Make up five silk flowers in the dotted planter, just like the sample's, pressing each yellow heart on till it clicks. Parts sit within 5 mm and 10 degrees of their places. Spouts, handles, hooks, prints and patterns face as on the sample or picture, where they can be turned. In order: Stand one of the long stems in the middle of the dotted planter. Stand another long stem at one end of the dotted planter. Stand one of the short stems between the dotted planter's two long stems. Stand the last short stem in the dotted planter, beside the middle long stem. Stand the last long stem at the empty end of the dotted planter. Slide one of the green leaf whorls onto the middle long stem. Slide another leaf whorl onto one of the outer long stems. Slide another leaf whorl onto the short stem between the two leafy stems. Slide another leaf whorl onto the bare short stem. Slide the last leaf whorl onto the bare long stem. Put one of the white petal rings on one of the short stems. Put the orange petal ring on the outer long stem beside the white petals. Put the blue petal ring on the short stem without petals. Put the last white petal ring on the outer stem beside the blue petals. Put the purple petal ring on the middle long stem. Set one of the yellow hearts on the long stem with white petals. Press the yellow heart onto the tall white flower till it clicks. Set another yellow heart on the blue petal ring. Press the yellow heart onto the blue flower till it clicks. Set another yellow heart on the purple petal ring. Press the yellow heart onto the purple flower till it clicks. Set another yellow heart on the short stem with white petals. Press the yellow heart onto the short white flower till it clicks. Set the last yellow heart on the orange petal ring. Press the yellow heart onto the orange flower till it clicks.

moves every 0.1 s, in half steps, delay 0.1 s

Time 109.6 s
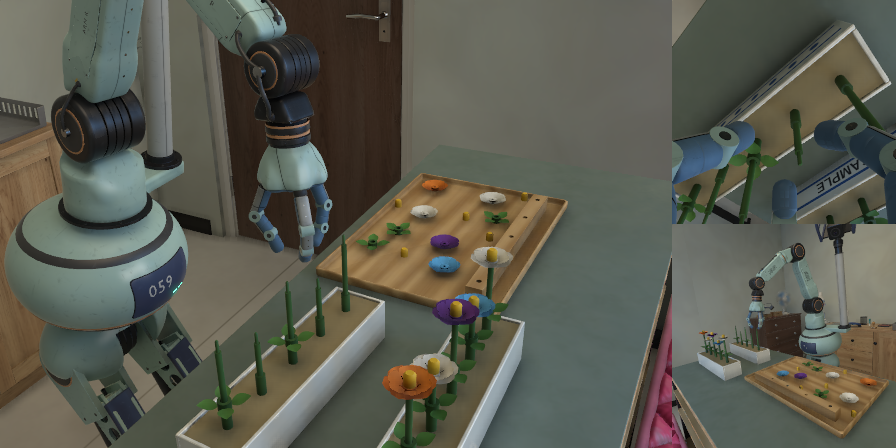C527 R483625477502599490597495477046t500469646i527516647m474516647e424515527

R527532582500538502500
R527532582500538502500
R529532584500538502500
R529534584500538502500
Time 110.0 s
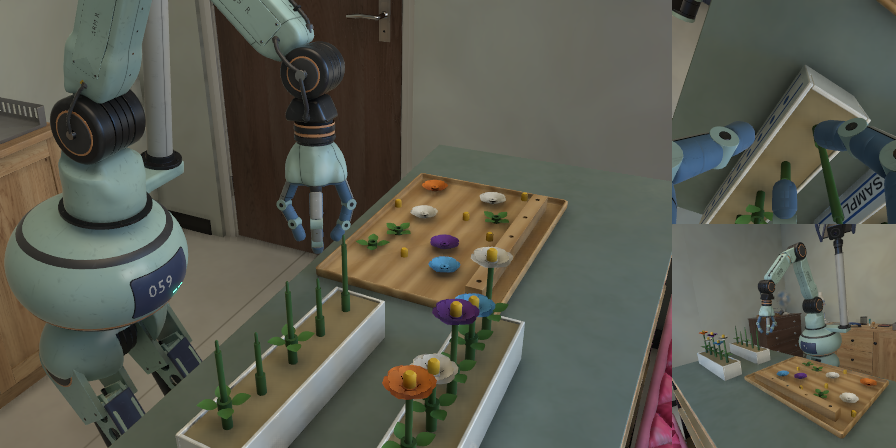C527 R489632496497599489587497450046t500469646i527516647m474516647e428516530

R527534582498538500500
R527536582498538500500
R527536582498538500500
R529536582498538502500
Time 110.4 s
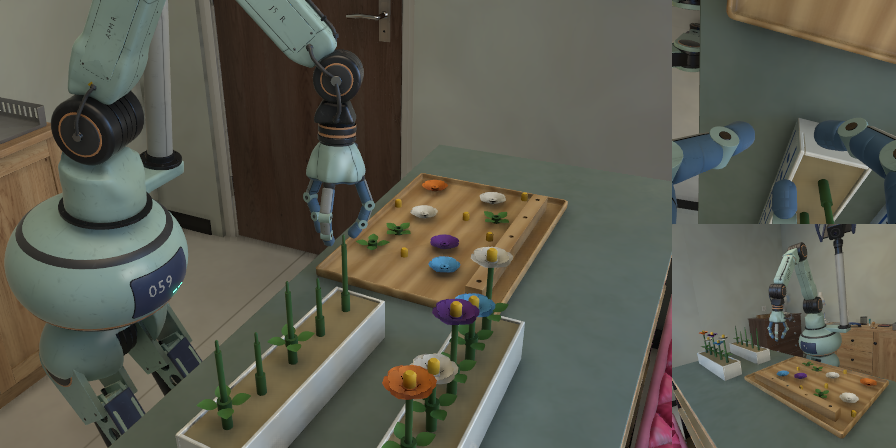C527 R495640514493599488569496428046t500469646i527516647m474516647e436518534

R529536582498538502500
R527538582496538500500
R527538582496538500500
R527538582496536500500
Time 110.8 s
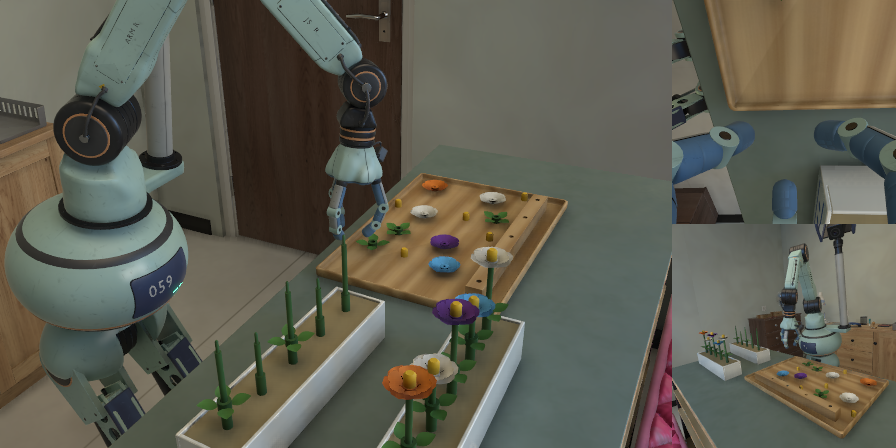C527 R501648532488598487546494411046t500469646i527516647m474516647e446524539

R527544584496534500500
R527546582496532500500
R523542568498524500500
R517534548498514500500
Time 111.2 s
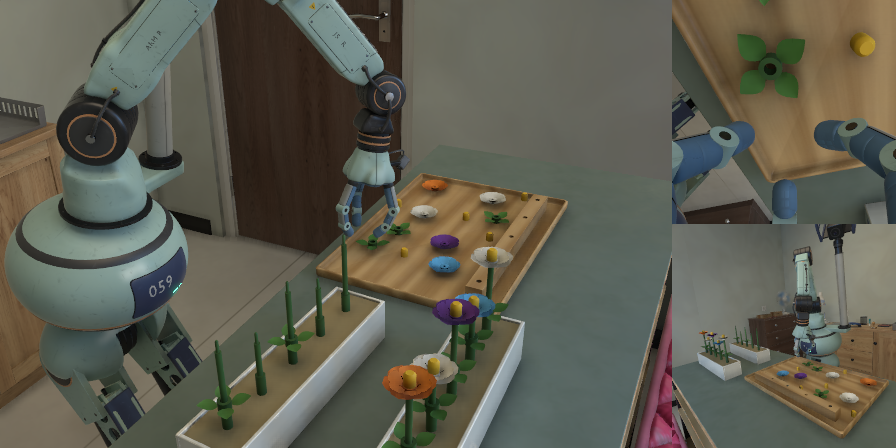C527 R507657550484598487523490403046t500469646i527516647m474516647e457532547

R508518524
R502506506
hold
hold
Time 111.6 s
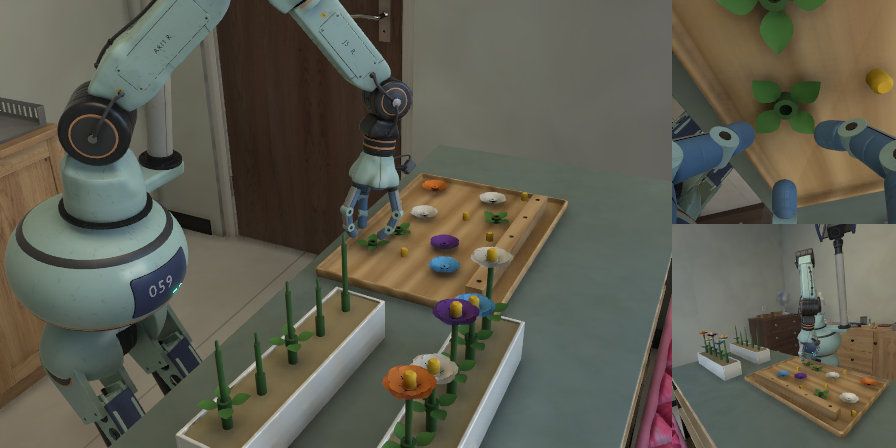C527 R508661554484598486519490402046t500469646i527516647m474516647e461536550

R502506500500502498500
R504512502
R504524502500502500500
R502532500
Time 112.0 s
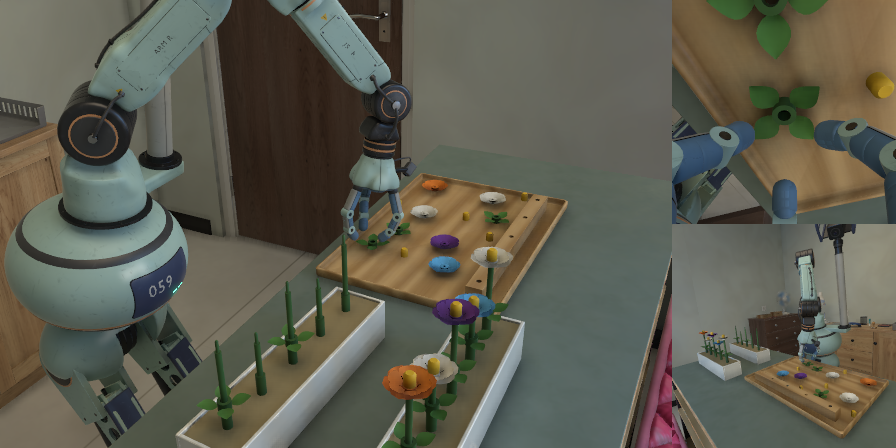C527 R509663554484598487518490402046t500469646i527516647m474516647e461536550

R502530500
R500522500m499500500
R500512500
hold
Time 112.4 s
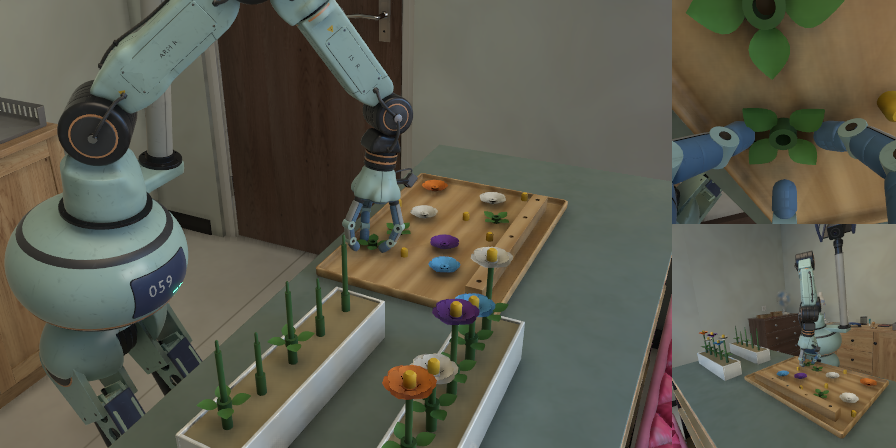C527 R509668554484598487517490402045t500470646i526516647m473516647e465540551

Rt500504500i496497500m504497500
hold
Rm505497500
Rt500504501i497497500m504498500
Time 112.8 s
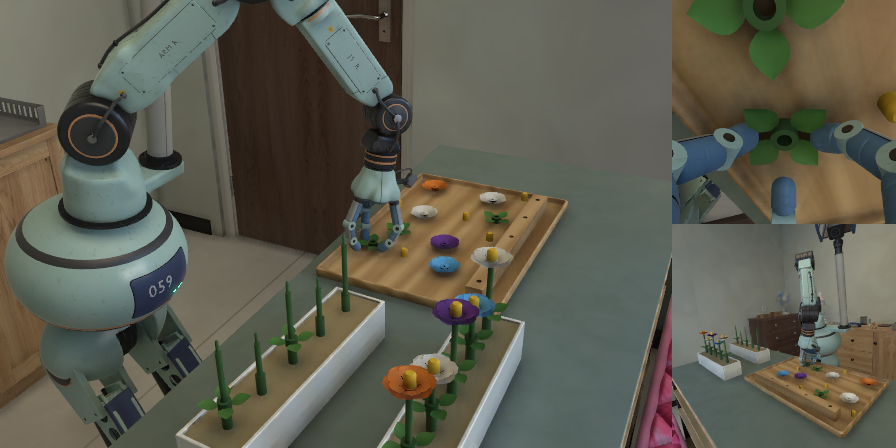C527 R509668554485598487517490402039t500472646i524514646m476514647e465540551

Rt500502500i497497499m504498499
Rt500503499i496497498m504498498
R498492496t500504498i495496498m504498498
R498466494500502500500t500504499i496497499
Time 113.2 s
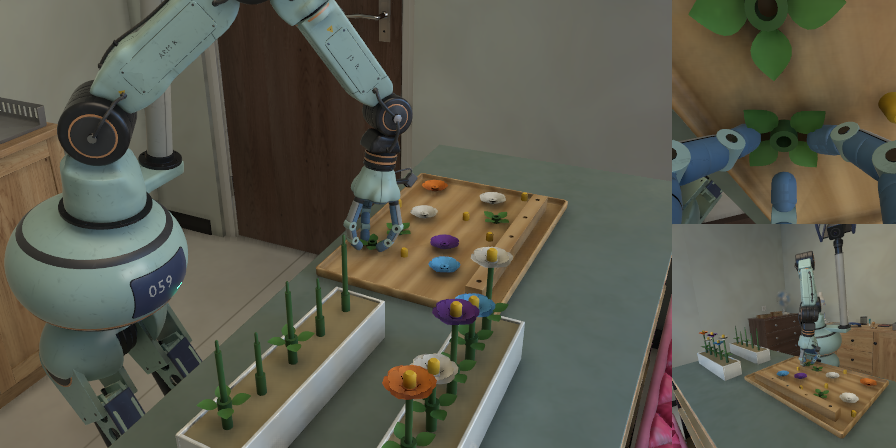C527 R509668555484598487517490402033t500474646i522513646m481511645e465540551

R494440484500504498500
R488424466500510498500
R481420448500516500500
R477424434500522500500
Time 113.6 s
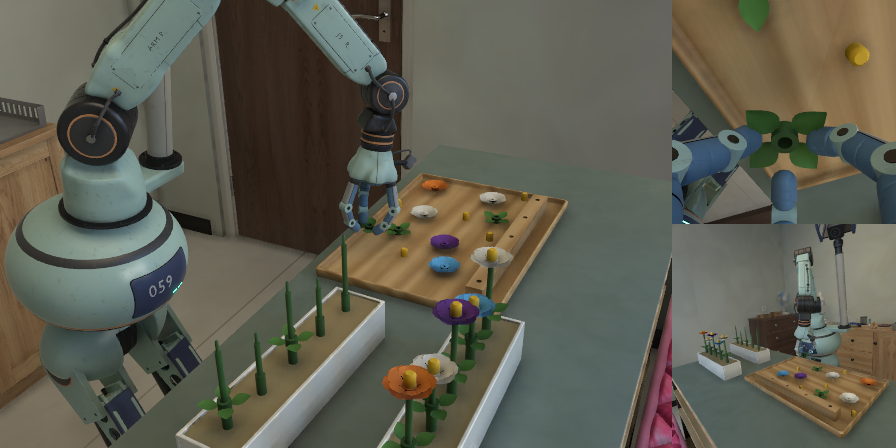C527 R507655549485598488512490401031t500475646i521514646m482510645e458533548

R473432424500526498500
R471438418500528498500
R471444416500528500500
R471448414500528500500i498495498
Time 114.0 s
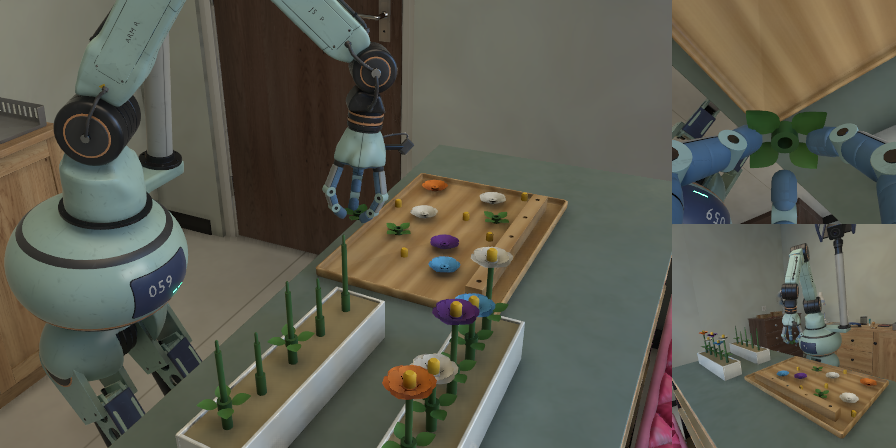C527 R501640532485598492492491401031t500475646i521514646m483510645e446523540

R471452412500526500500
R469454410500526500500
R469456408500528500500
R469460408500528500500
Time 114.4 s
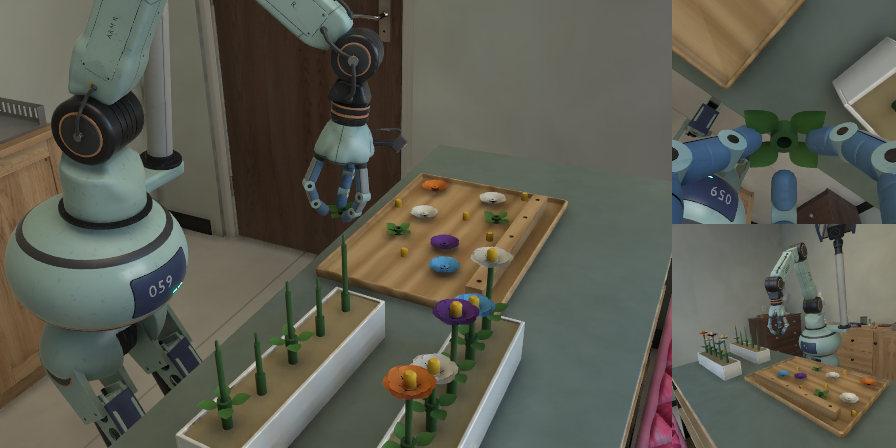C527 R495629513484599496471492405031t500475646i521513646m483510645e436519534

R469464408500528500500
R469466406500526502500
R467468406498526502500
R467470404498528502500
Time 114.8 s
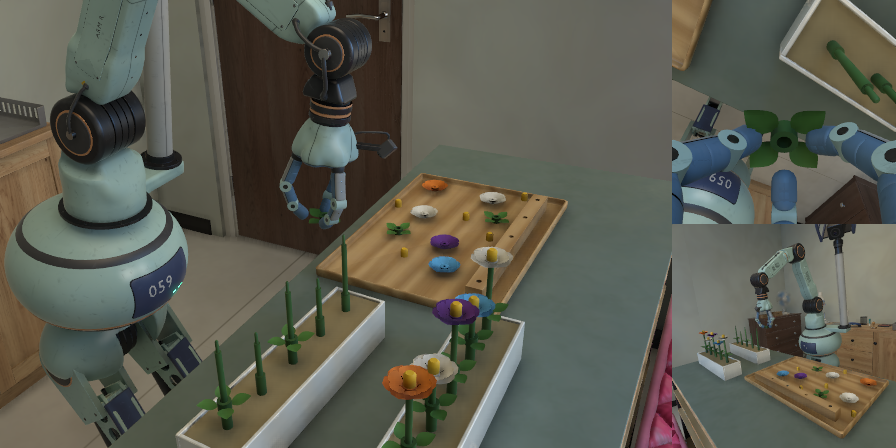C527 R488621493484599501452493413031t500475646i521513646m483510645e431517528

R467474402500528502500
R467478402500526502500
R467482402498526502500
R467486400498528502500
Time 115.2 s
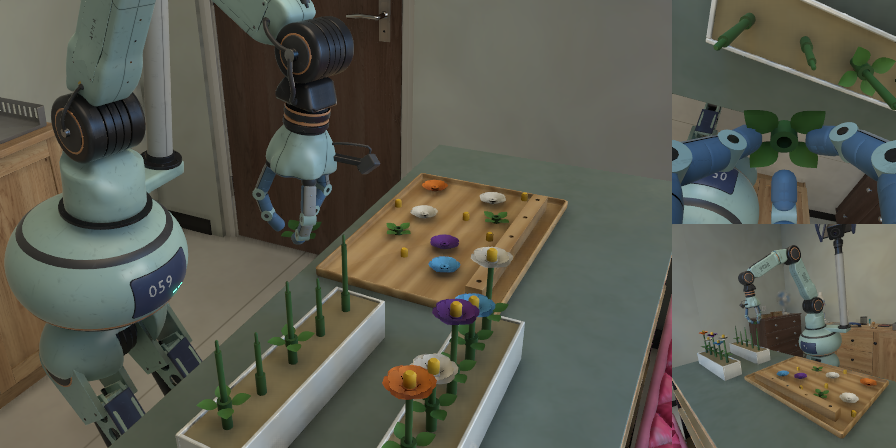C527 R481616471483598505435492425031t500475646i521513646m483510645e430519521

R465494402500528502500
R465502400500528504500
R467516404498526504500
R471534412498522502500
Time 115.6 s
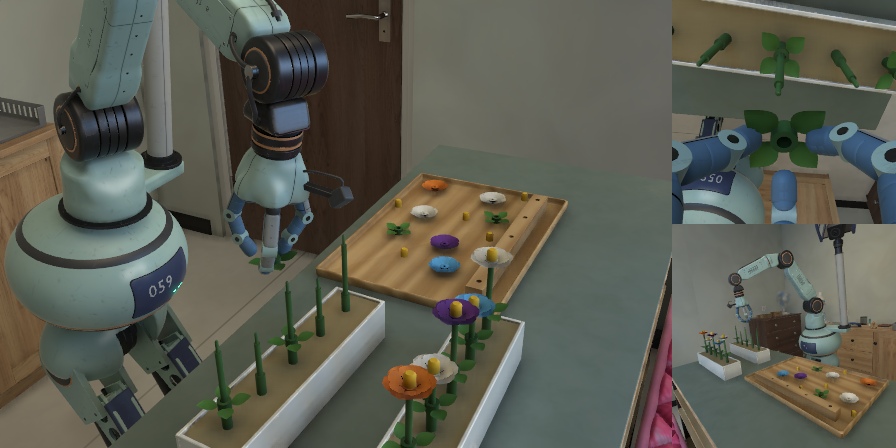C527 R473615450483598509420491440031t500475646i521513646m483510645e432524510

R477546432500518502500
R485550460500512502500
R494540484
R498518496
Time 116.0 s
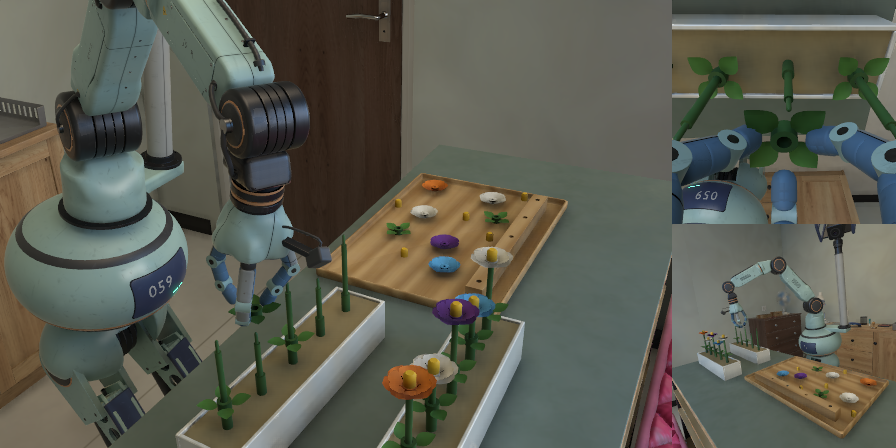C527 R469625437482598511414490450031t500475646i521513646m483510645e434532498

R500504500498500500500
hold
hold
R500508500496498498500i498496499
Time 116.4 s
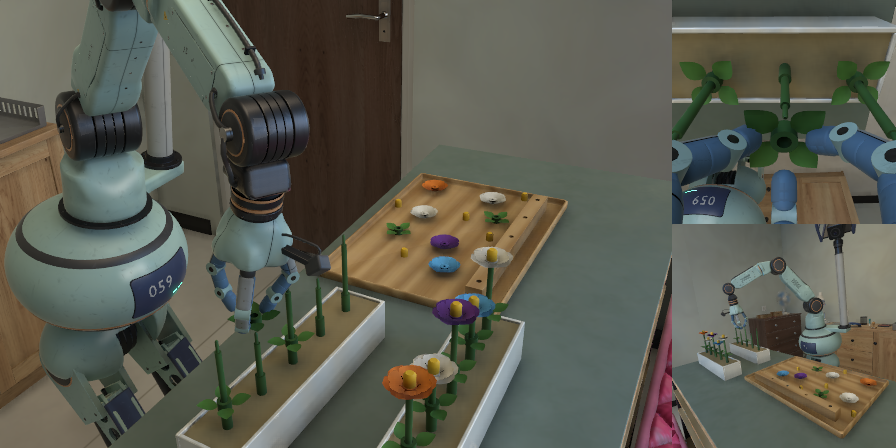C527 R469626437483598510414490450031t500475646i521513646m483510645e435533498

R498518500494496496500
R498528500
R500530500
R502522500500500498500
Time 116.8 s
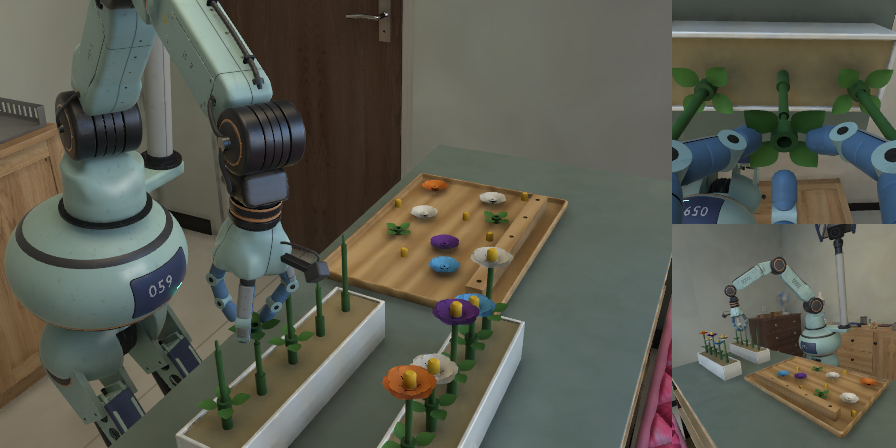C527 R468630437484598507415490449031t500475646i521513646m483510645e434532498

hold
hold
hold
R498502500
R498504500
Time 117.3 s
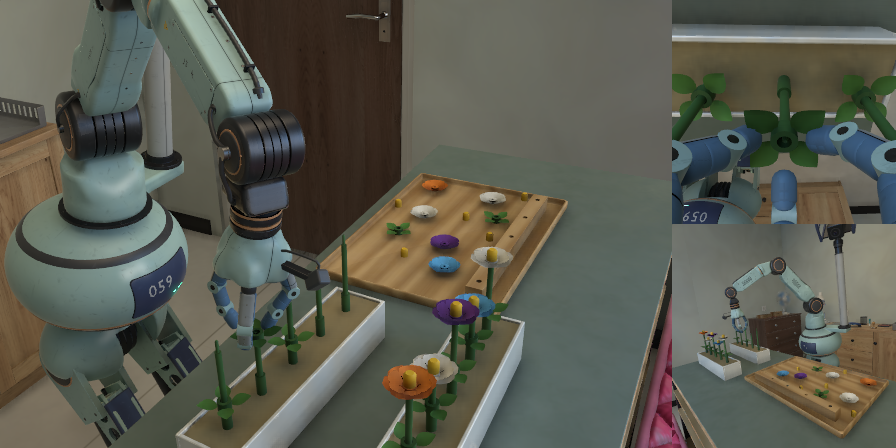C527 R469632437485599507414491449031t500475646i521513646m483510645e435533498

R498512500
R500524500
R500544500
R500554500
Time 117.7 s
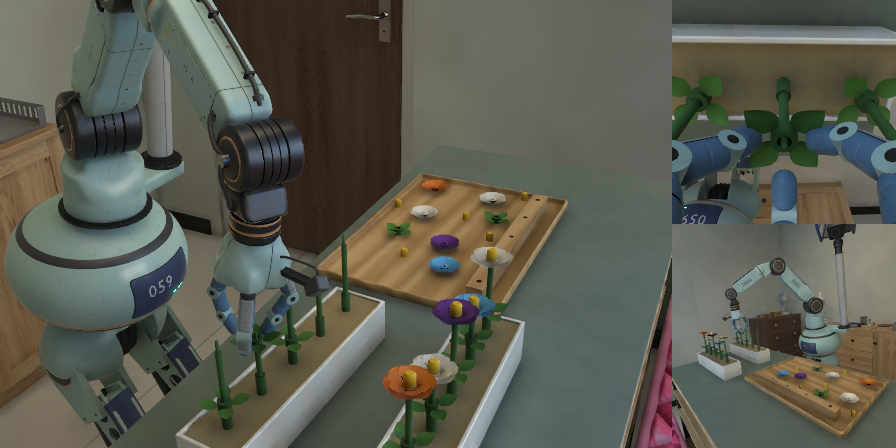C527 R468635437485599508414491449031t500475646i521513646m483510645e435534497

R500550500
R500536500
R500518500
hold
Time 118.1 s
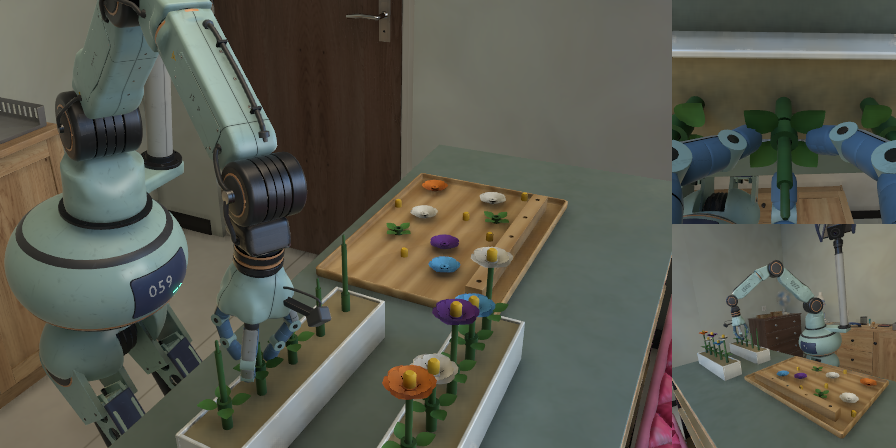C527 R468645437485599508415491449031t500475646i521513646m483510645e437537494

R500500500
hold
Ri498498499
Rt500501500i499499500
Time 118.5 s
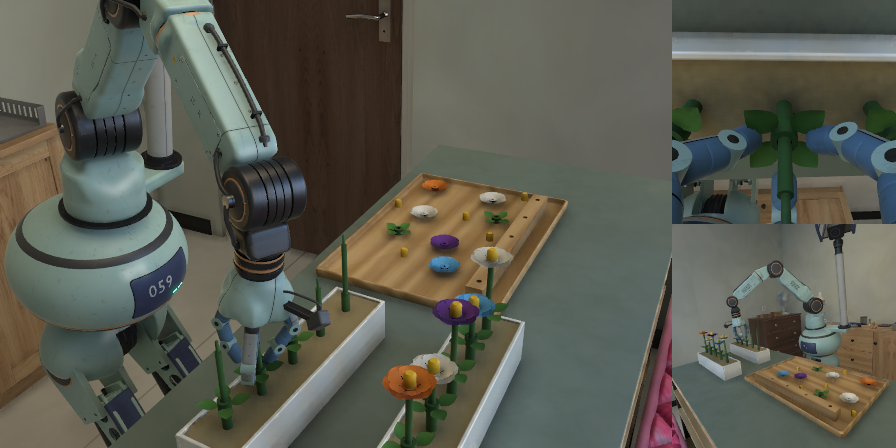C527 R468646437485599507415491449031t500475646i521513646m483510645e437538494

R500502500t500499500i501500500m499501500
Rt500497500i503501500m497502500
R500496500t500495500i505502500m495503500
R500472500
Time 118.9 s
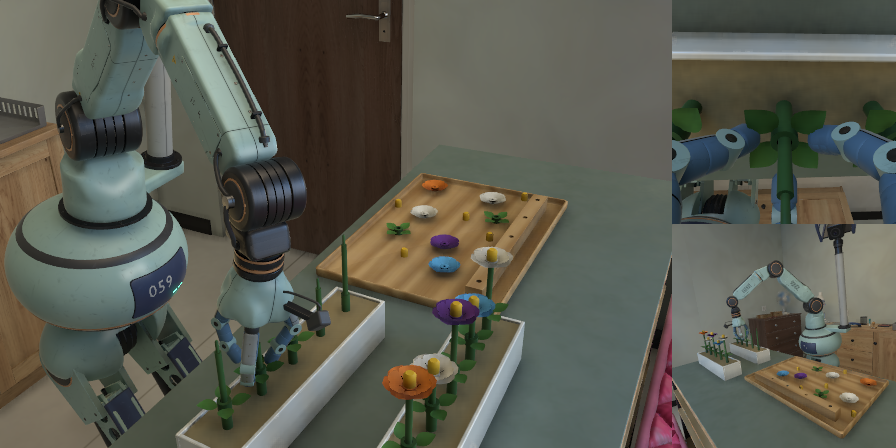C527 R468646437485599507415491449035t500473646i523514646m481511645e437538494

R500446500m496502500
R500422500t500499500m496502501
R500406502
R504400512m497502501
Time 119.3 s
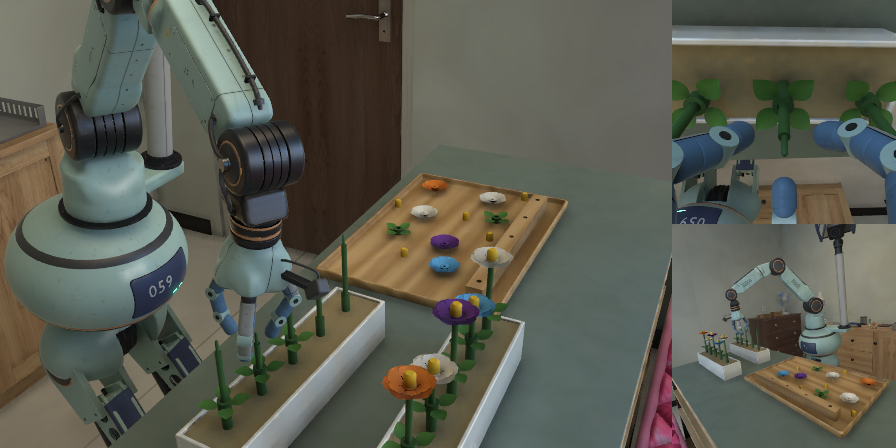C527 R468633437485599507414491449043t500469646i526516646m476514645e435534497

R510406526500498502500m498501501
R521430552500496502500m498501501
R531454578502494500500
R539474593502492500500
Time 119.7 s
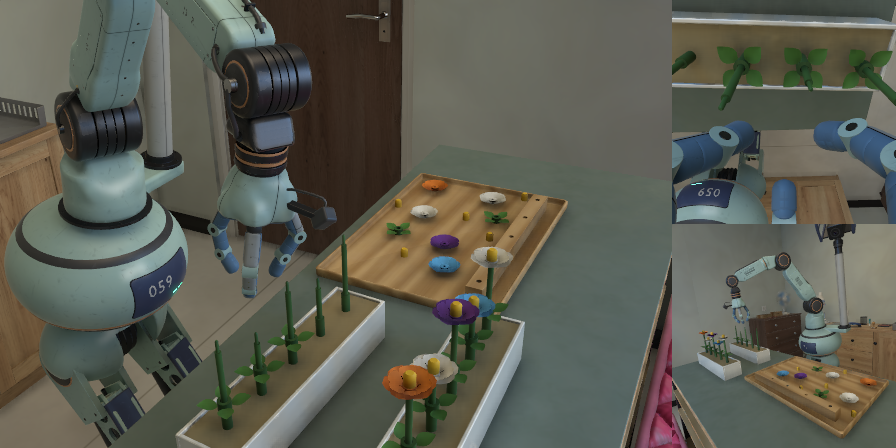C527 R472615445485599506416490447045t500469646i527516646m474515646e432526505

R539490595502490502500
R539500595502490502500
R541506597502490500500
R541510597500490500500
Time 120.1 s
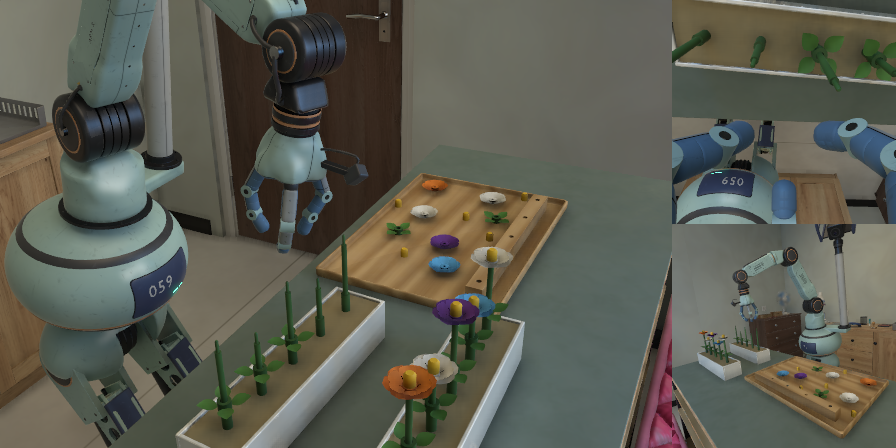C527 R480613466483598506420490441046t500469646i527516646m473515646e431521517

R539512597500490500500
R539516595502490500500
R539518595502490500500
R537522594502490500500
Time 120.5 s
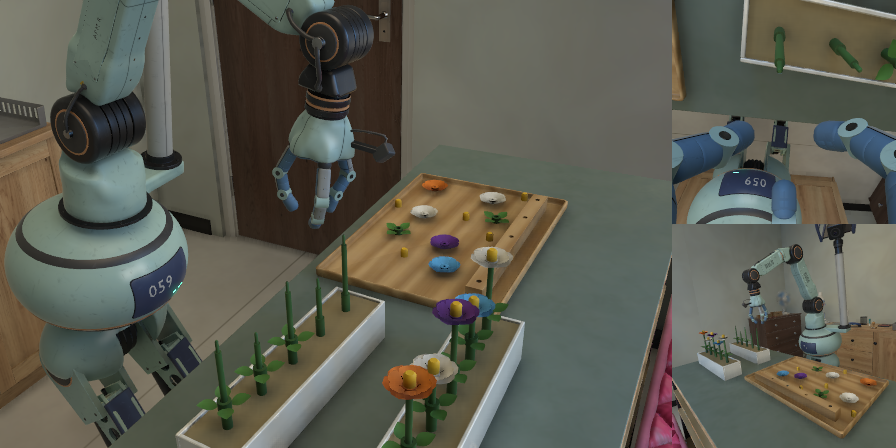C527 R489616488482598504425489435046t500469646i527516646m473515646e431518525

R539524593502490500500
R539526593502492500500
R539528595502492500500
R537530594502490500500
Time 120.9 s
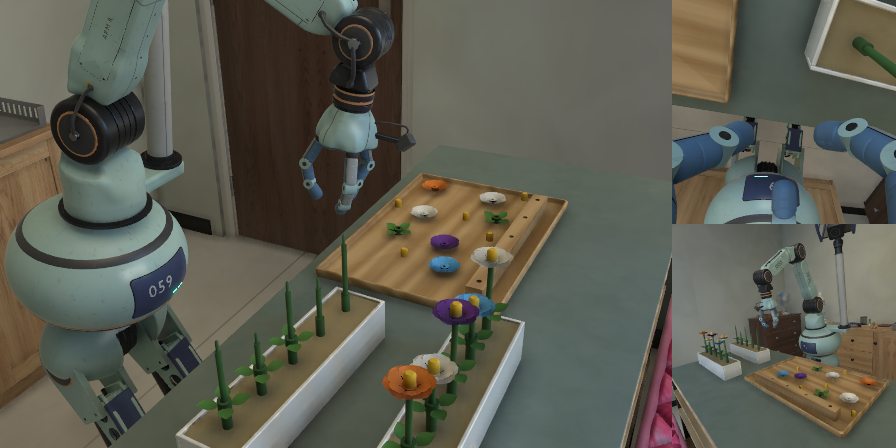C527 R497621509481598503430489429046t500469646i527516646m473515646e435519530

R537532592502490500500
R537534592502490500500
R537536590502490500500
R537538592502490500500
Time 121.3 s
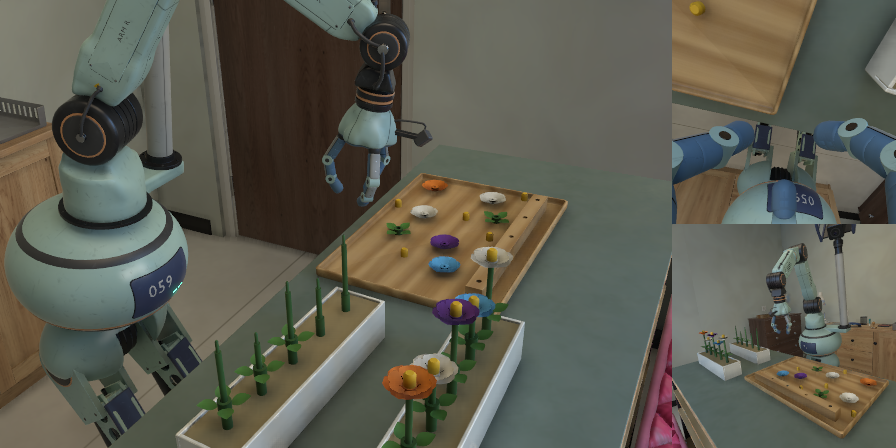C527 R505629529481598502436489424046t500469646i527516646m473515646e442522536

R537540590502490500500
R535546588502490500500
R535548584502490500500
R533554584502490500500
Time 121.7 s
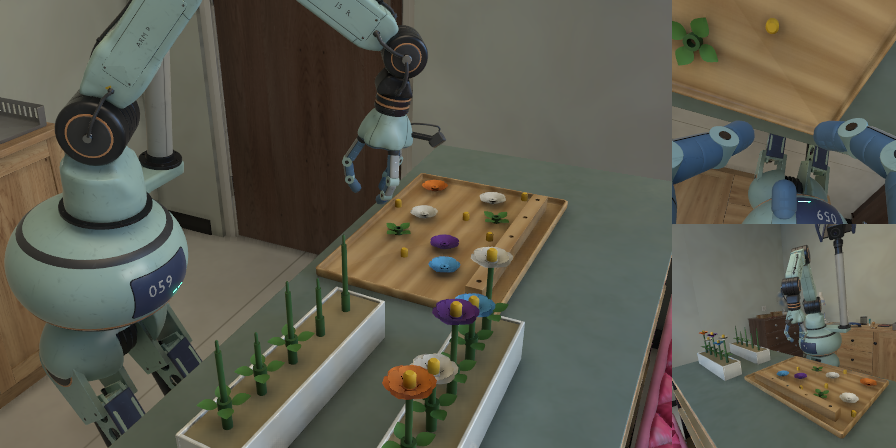C527 R513638549480598501442489419046t500469646i527516646m473515646e452528543

R533558580502490500500
R531566572502492500500
R525570562502494500500
R517564542502496498500
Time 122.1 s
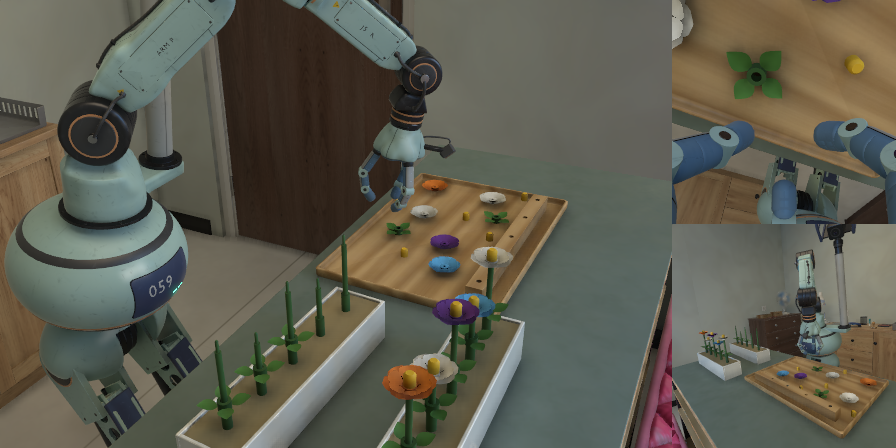C527 R520652565479598500448489415046t500469646i527516646m473515646e463538551

R508552522500496498500
R502530508
hold
R500500498
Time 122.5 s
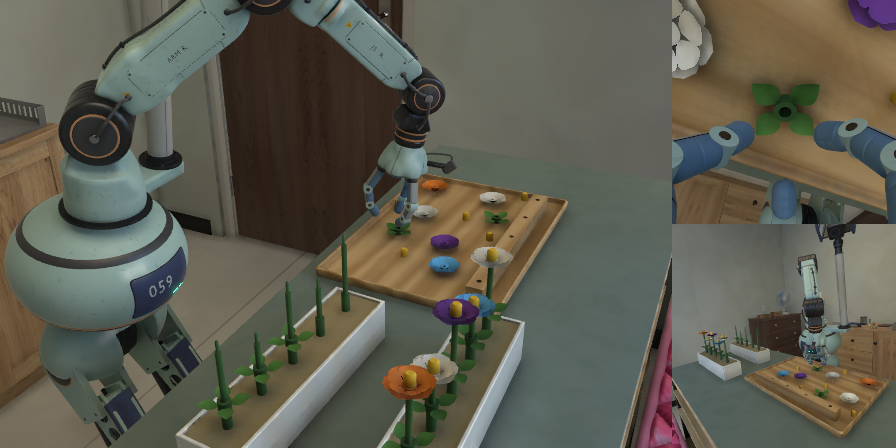C527 R522661570479598499450489414046t500469646i527516646m473515646e469545555

hold
hold
R500506500502502500500
R500512498502504500500
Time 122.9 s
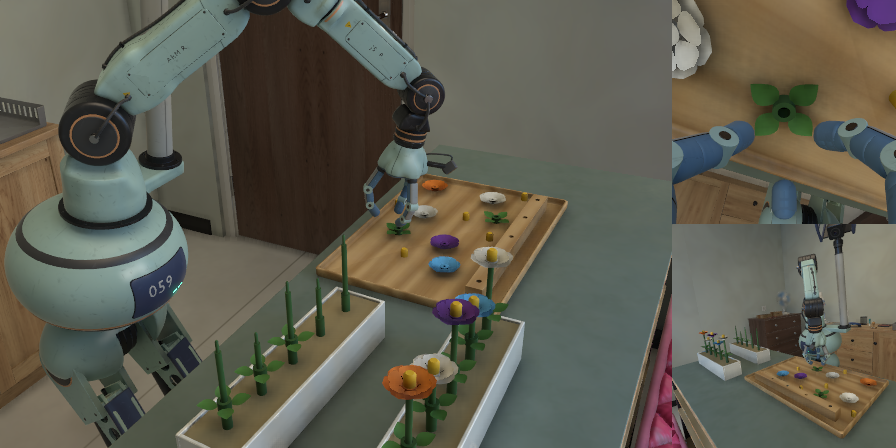C527 R522661570479598500450489414046t500469646i527516646m473515646e469545555

R502524498
R502532498
R500530500
R500522500
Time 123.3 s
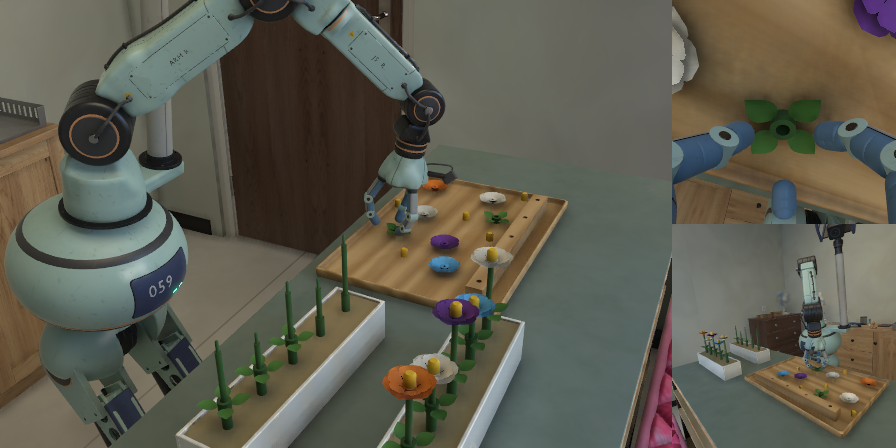C527 R522667570479598501448490415046t500469646i527516646m473515646e471548555

R500512500
hold
hold
Rt500504500i497497500m504498500
hold
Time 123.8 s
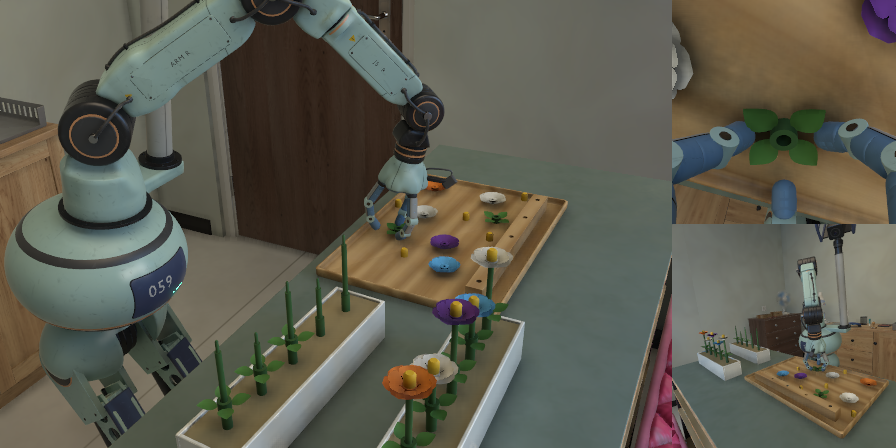C527 R522668570480598501448490415045t500470646i526516646m473515646e471549555

Rm504498500
Rt500504500i497498500m503498500
Rt500501500i499499500m500499500
Rt500502499i497498499m504498498
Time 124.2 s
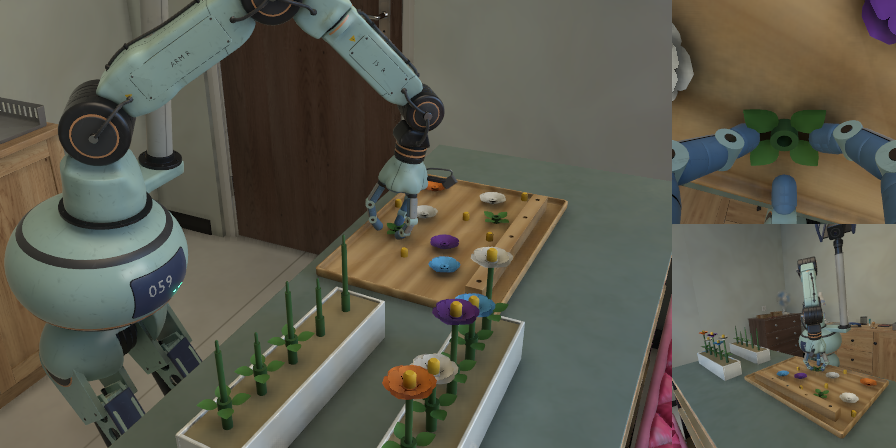C527 R522668570480598501448490415037t500473646i523514646m478513646e471549555

R498500498
R498480496t500503499i497497499m504498499
R498452494
R492430480500504500500
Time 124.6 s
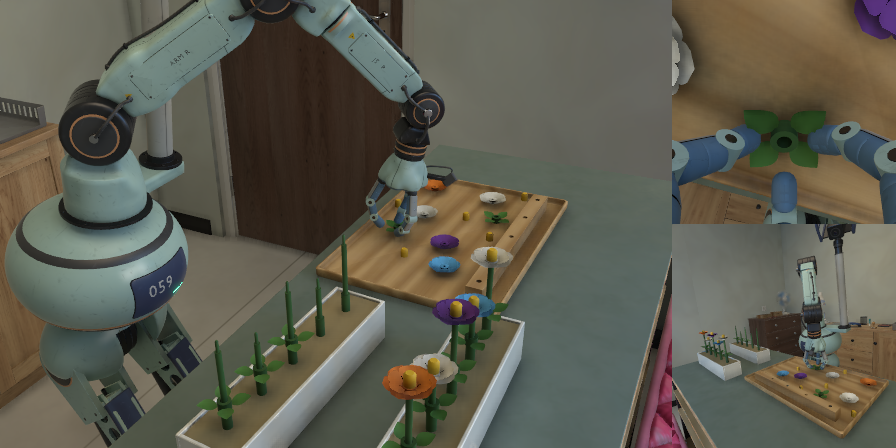C527 R522665569479598501448490415033t500474646i522514646m481511645e471548554

R485418462500506500500t500502500
R481420444500508500500
R477426434500512500500
R475432428500512500500
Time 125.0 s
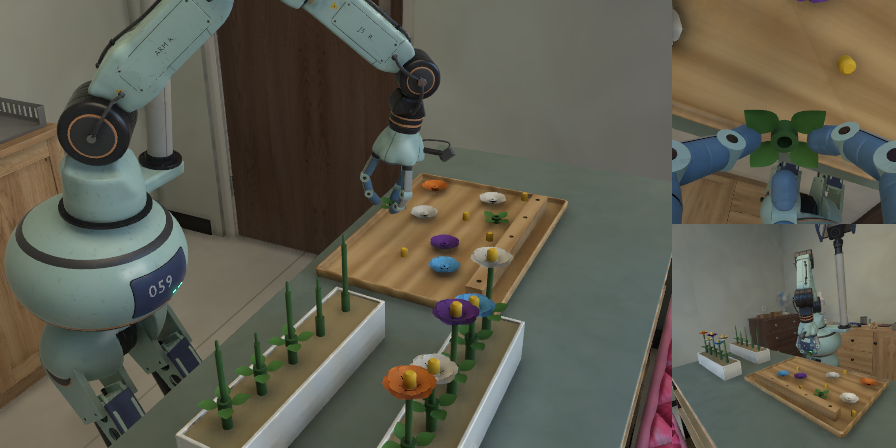C527 R518648560480598502444491418032t500474646i522514646m482511645e462537549

R473436422500512502500
R471442418500512502500
R471448418498512500500
R469450414498512500500
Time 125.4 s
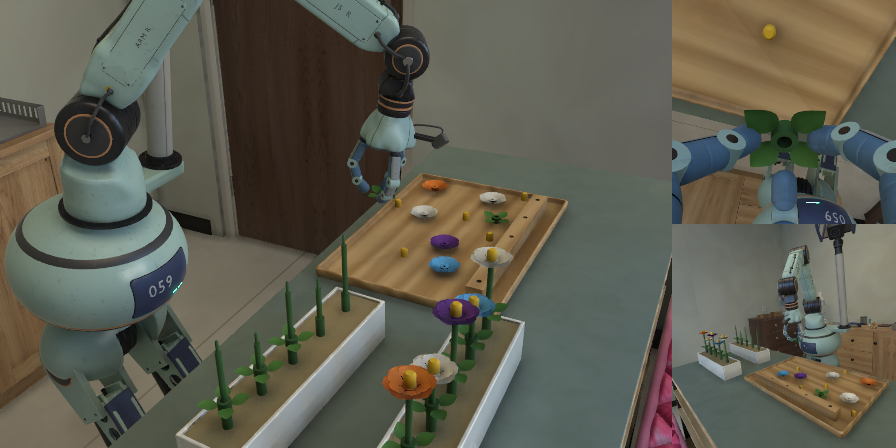C527 R512635543481598504436491423032t500474646i522514646m482511645e452528541

R469452414500512502500
R469456412500512502500
R471460410498512502500
R469462410498512502500
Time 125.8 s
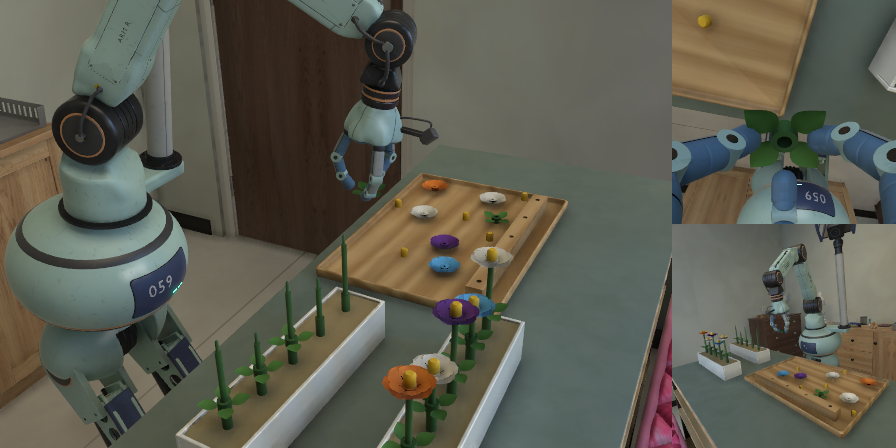C527 R506624524481598506429491430032t500474646i522514646m482511645e443523535

R469466408498512500500
R467470406498512500500
R467474406500512502500
R469478404500512502500
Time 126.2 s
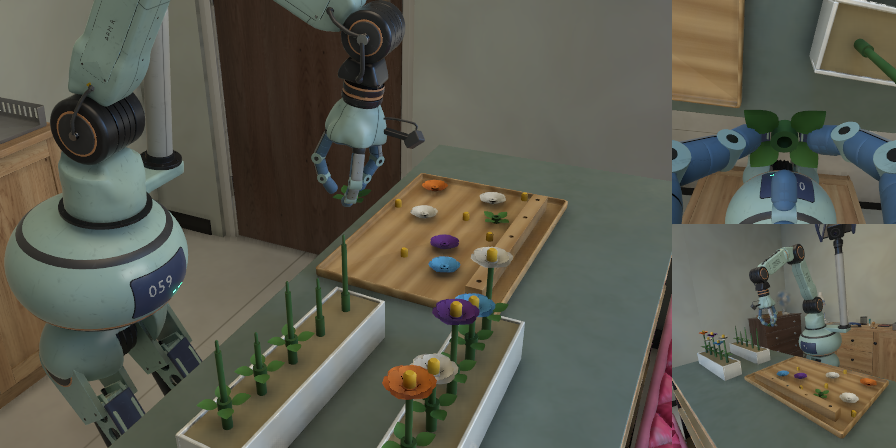C527 R499617503482598508423491437032t500474646i522514646m482511645e437520529

R467484404498512500500
R467492404498512500500
R465504406500512502500
R469524410500512502500
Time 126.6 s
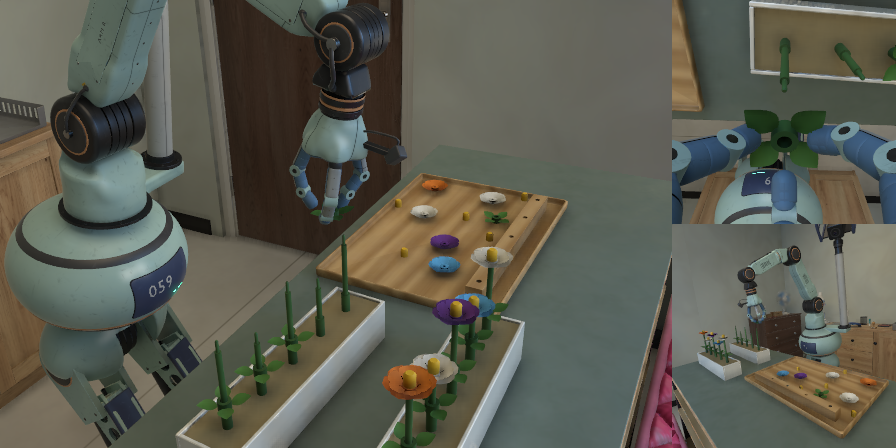C527 R492614482482598510417491445032t500474646i522514646m482511645e435521522

R475542422498510500500
R483550450498506500500
R492548476
R498530492
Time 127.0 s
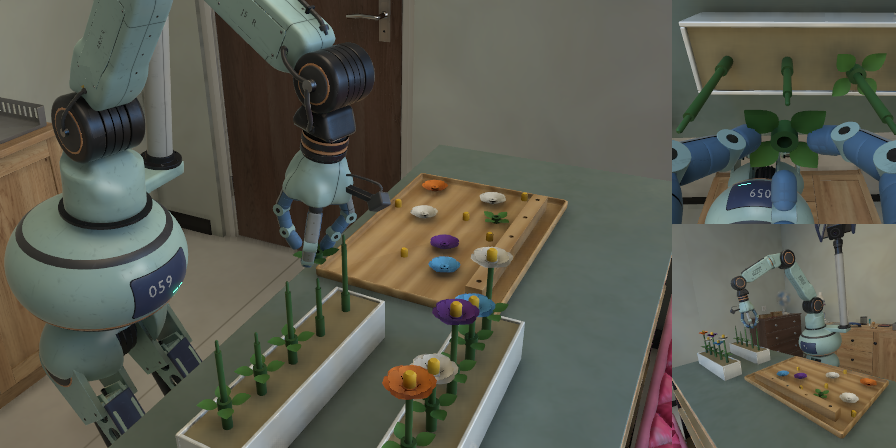C527 R487623468483598511414490450032t500474646i522514646m482511645e438525514

hold
hold
hold
Rt500503499i498496500
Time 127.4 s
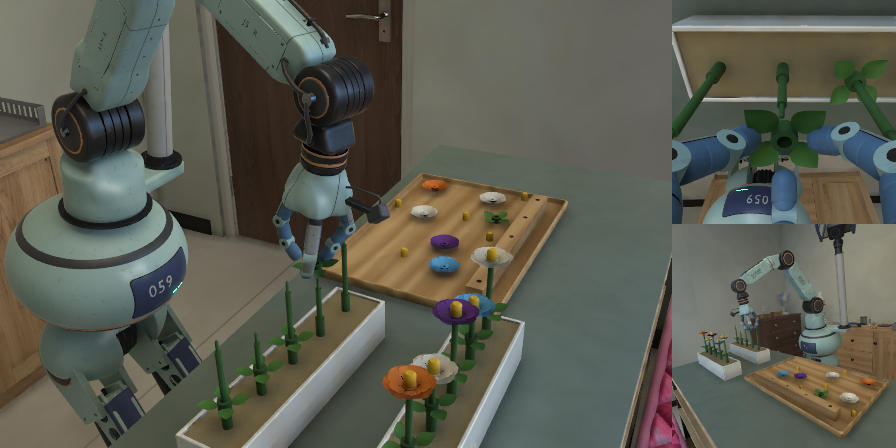C527 R487626468482598511414490450032t500474646i522514646m482511645e439527512

R500502500
R500510502498500498500
R502518504496498496500
R502526502496498496500
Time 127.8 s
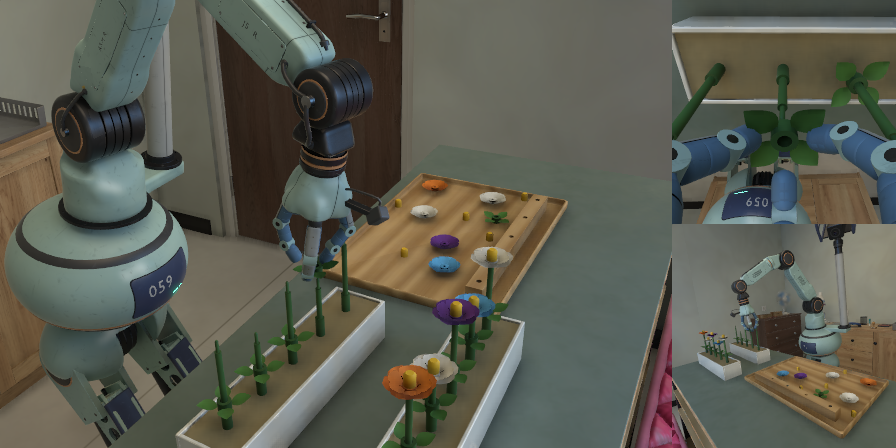C527 R487627468483598510414490450032t500474646i522513647m482511645e439527513

R500532500
R500522500
hold
hold
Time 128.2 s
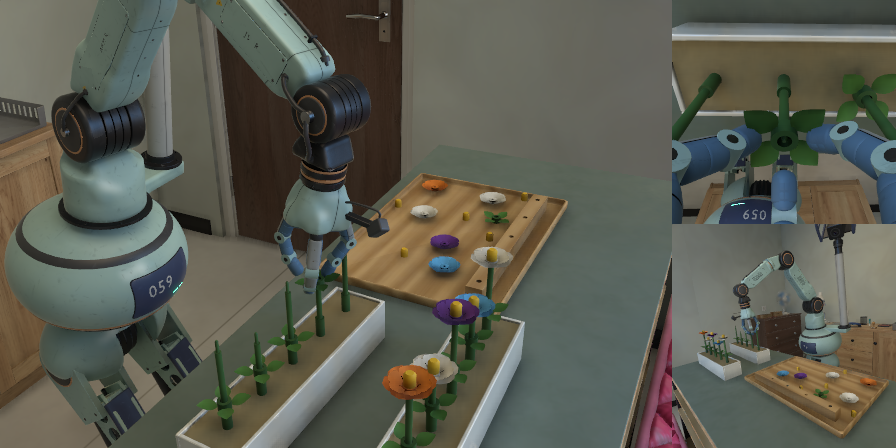C527 R487632468484598508414491449032t500474646i522513647m482511645e439527512

hold
hold
R500504498
R498514500
R498526500i497497498m501499500
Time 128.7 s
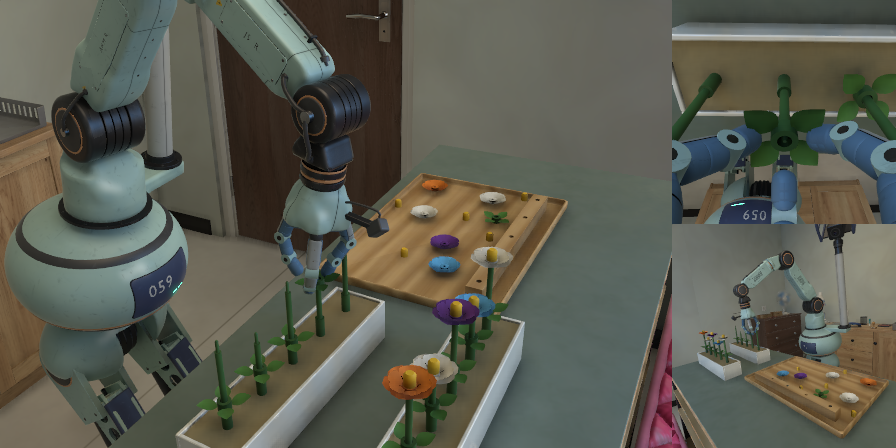C527 R487633468485598508414491449032t500474646i522513647m482511645e440527512

R500542500
R502554500
R502548500
R500534500
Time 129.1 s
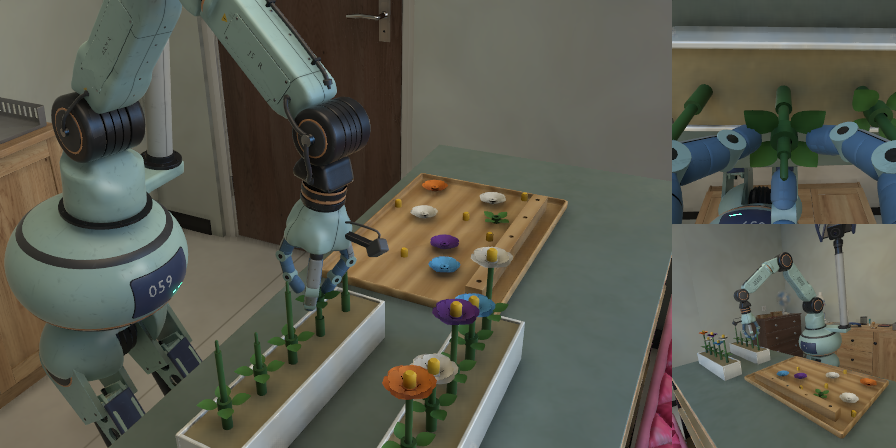C527 R487641468484598508414491449031t500474646i522513646m483510645e442530510

R498520500
hold
hold
hold
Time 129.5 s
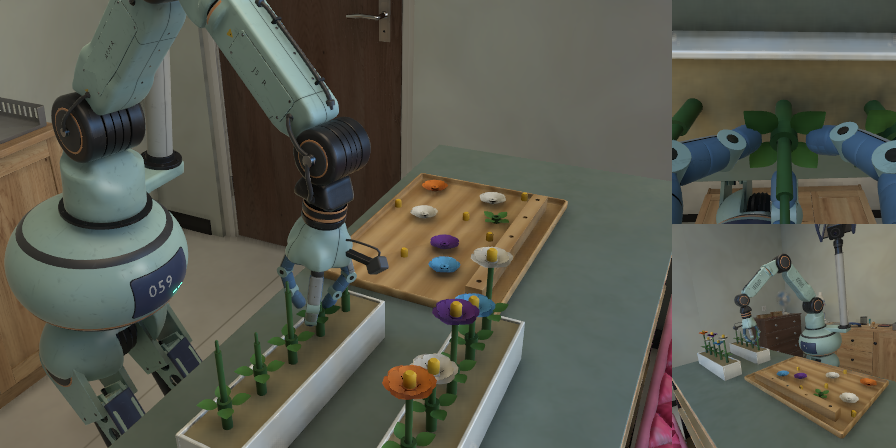C527 R487646468484598508414491449031t500474646i522513646m483510645e444532508

hold
Rt500501500i499499500
Rt500499500i501501500m499501500
R500496500t500497500i503502500m497502500
R498476500t500495500i505502500m495503500
R494452502
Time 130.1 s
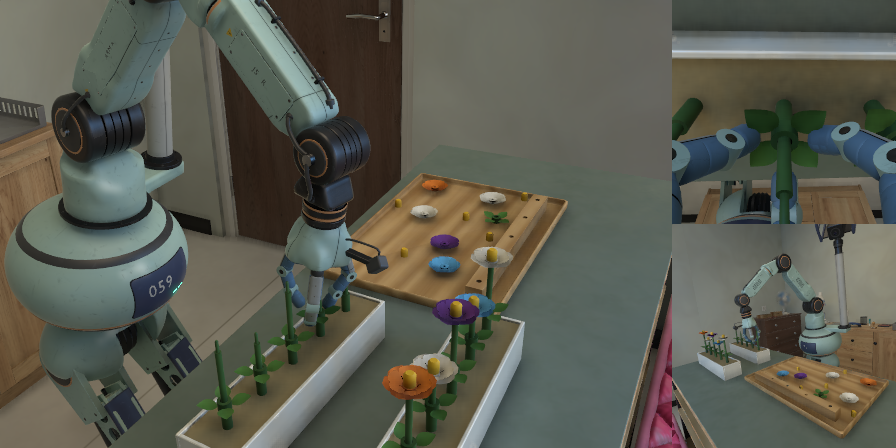C527 R487646468485598508414491449034t500473646i523514646m482510645e444532509

R478430508t500498500i502501500m494503501
R466418516m495503501
R469420538
R479432560i501500500
